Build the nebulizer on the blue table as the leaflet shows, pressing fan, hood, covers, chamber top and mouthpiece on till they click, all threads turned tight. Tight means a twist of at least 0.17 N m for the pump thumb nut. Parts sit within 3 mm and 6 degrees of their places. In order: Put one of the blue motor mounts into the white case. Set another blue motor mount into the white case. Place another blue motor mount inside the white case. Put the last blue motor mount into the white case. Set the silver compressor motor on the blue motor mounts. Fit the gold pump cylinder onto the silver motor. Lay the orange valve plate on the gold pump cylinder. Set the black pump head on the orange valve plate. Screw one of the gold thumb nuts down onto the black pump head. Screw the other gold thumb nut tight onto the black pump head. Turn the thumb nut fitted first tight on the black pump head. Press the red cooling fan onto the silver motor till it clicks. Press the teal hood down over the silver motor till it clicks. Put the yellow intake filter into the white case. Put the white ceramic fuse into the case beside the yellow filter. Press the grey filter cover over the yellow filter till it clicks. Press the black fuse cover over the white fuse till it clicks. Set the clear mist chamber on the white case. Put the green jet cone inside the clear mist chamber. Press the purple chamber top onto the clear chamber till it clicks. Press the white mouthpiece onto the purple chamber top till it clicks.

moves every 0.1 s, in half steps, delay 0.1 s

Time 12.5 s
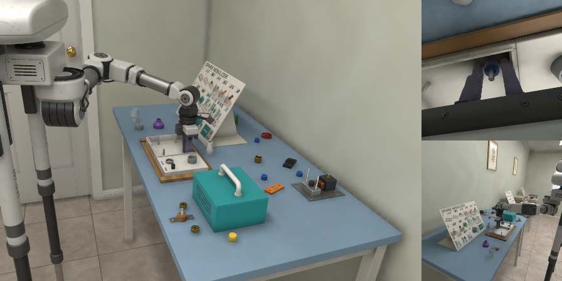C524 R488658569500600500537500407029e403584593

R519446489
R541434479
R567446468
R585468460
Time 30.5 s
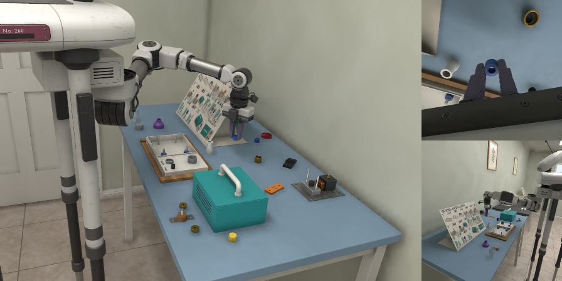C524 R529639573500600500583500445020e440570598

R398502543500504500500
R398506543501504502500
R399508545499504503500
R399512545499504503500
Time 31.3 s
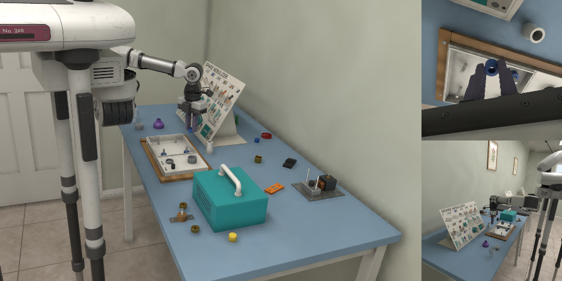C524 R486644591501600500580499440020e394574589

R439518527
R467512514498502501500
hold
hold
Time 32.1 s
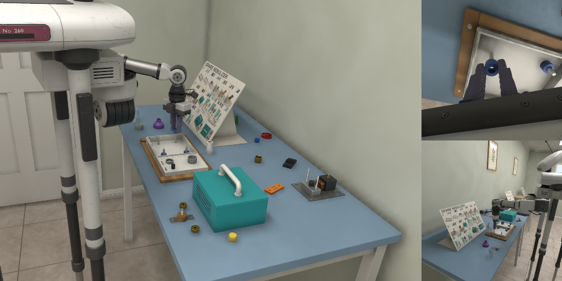C524 R476647595500600499578500438020e387576586

R500512500
R500514500
R500518500
R500524500
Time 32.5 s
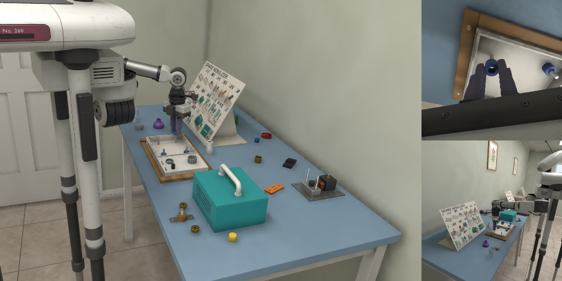C524 R476650595500600499578500438020e387578586

R500530500
R500532500
R500530500502500499500
R500522500
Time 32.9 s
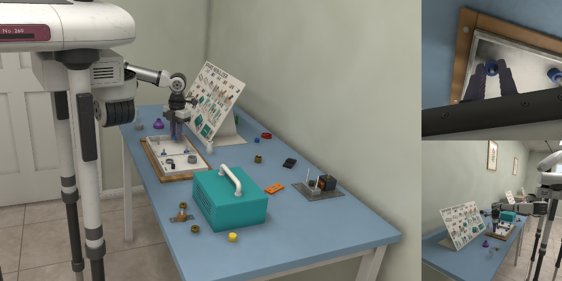C524 R476656595500600499578500438020e388581587

R500514500
R502508499
hold
hold
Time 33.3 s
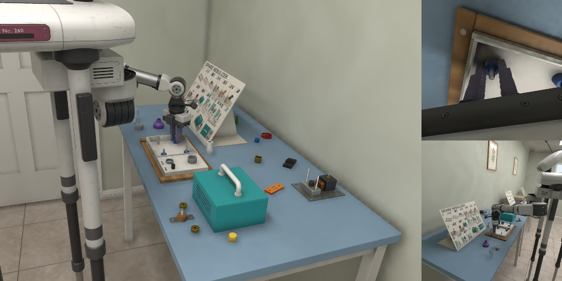C524 R476658595500600500579500438020e388582587

R500502500498500501510
R500500500498500501509
hold
hold
hold
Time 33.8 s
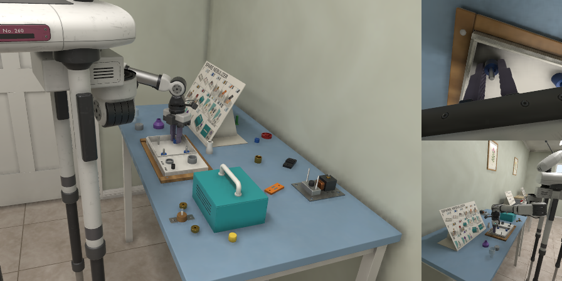C524 R476658595500600500578500438027e388582587

hold
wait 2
R500488500
R503472501500496500500
R510444506497476502500
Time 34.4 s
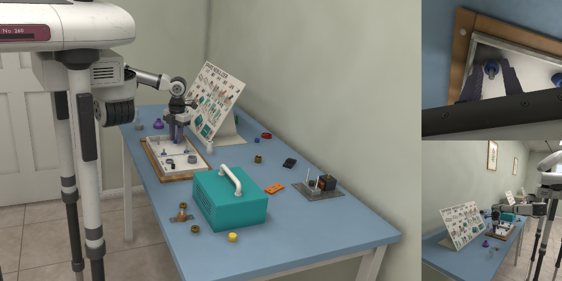C524 R476657595500600500579500438029e388580587

R519422514493454504500
R530410520491440505500
R535408522489432504500
R538408523486430503500
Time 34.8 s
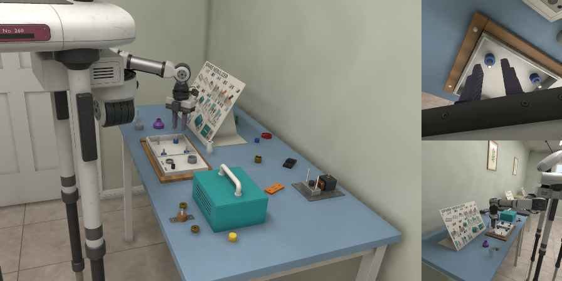C524 R480640598498600494595500469029e394571588

R540410523487430501500
R540410523487430498500e530474504
R540410523487428498500e524488507
R540410526486428496500
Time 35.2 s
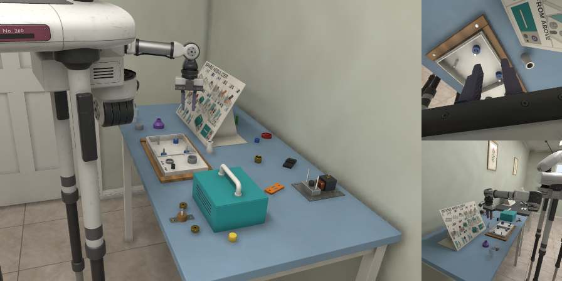C524 R489621603504599485598500520029e400565589

R542410527487430493500e523482503
R545412528489430492500e523488503
R549414530491430491500e524496507
R554420536491428489500e530494509
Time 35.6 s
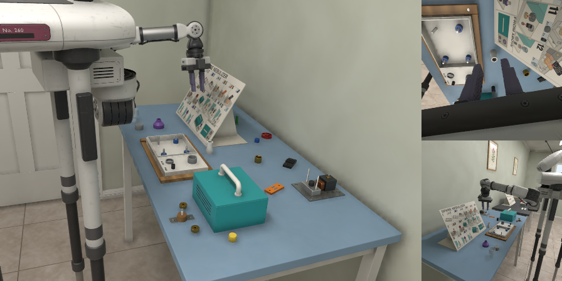C524 R498602609517597481575500566029e406562590

R561428544493428488500e536496512
R570444552493430488500e544498512
R579460559495430487500e550504516
R583478563497428486500e553508516
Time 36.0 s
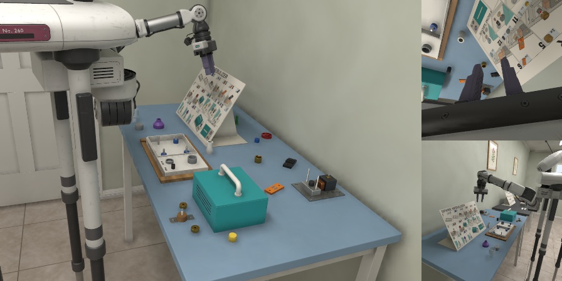C524 R511588619533594489532500595029e415561593

R584494565499428487500
R584508568503430485500
R582512569506430485500e553506509
R580520570506428485500e560510510
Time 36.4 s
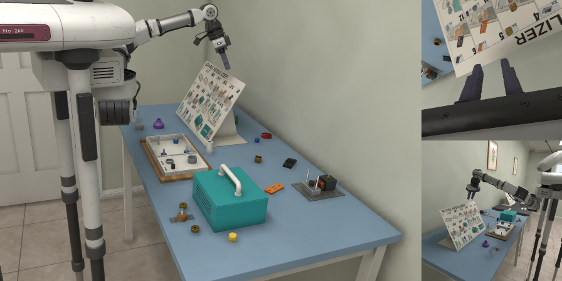C524 R529587633543590508481500598029e426561595

R578526566507430487500
R564526558508442489500
R548522542507458492500
R525514525505478497500
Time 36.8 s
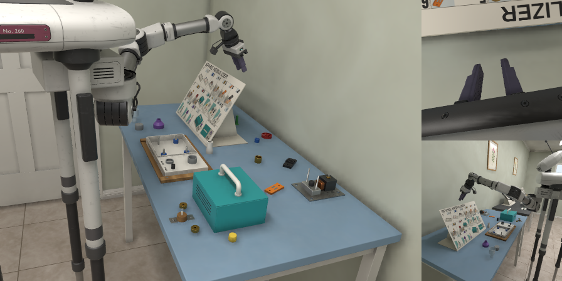C524 R543592646541586530440501580029e439561595

hold
R499502503502498499500
hold
hold
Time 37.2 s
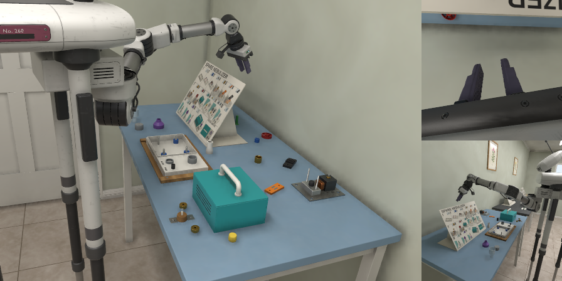C524 R545593648540585534434500576029e440561595

hold
hold
R500494500
R500482500e500482500
R500466500e500466500
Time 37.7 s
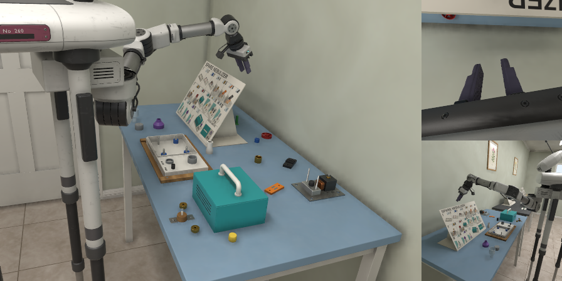C524 R545592648540585534435500576029e440560595

R500454500e500456500
R500454500e502456499
R500460500e500460500
R500476500e498472501
